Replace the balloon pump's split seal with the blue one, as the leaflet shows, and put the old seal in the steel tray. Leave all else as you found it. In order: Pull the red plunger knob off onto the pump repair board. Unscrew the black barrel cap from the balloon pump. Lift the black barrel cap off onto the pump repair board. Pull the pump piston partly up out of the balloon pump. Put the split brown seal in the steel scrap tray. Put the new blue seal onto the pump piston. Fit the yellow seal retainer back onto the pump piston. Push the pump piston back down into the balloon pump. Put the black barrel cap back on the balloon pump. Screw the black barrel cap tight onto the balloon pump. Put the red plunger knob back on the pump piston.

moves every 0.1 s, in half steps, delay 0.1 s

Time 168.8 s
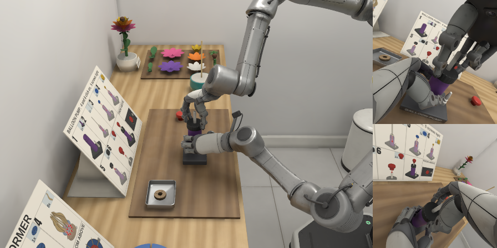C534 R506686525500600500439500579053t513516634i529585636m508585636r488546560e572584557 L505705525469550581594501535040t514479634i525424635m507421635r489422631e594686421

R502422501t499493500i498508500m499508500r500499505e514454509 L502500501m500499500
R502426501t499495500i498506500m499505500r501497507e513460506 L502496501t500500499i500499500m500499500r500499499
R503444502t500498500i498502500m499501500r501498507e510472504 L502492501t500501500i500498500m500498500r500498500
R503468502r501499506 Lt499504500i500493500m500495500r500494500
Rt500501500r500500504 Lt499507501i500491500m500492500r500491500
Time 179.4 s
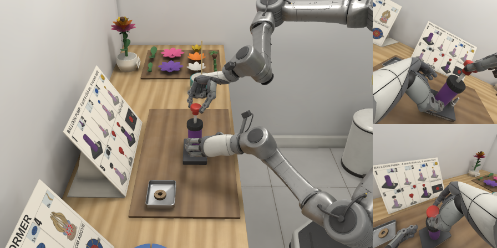C534 R507671525460582459428500570018t515526634i517572635m507549568r489546560e581620608 L511696510469550581593500536069t512492634i525407636m507406636r489405632e597681405

R502486501t504536488e498488499
Rt504535487e500498500
Rt504535487
Rt504535487
Rt504535487
R502496501t504535487
R499498502t503535487
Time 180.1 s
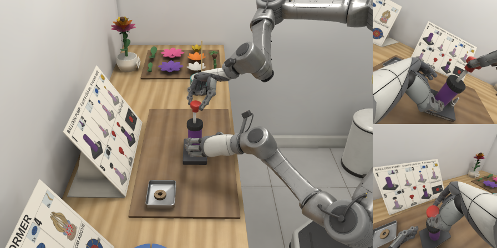C534 R507669525460582459428500570018t515526634i517572635m507549568r489546560e581617608 L511696510469550581593500536069t512492634i525407636m507406636r489405632e597681405

R499504502t503535487
R499512502t503535487
R502516501t503535487
R502516501t503535487
R502516501t503535487
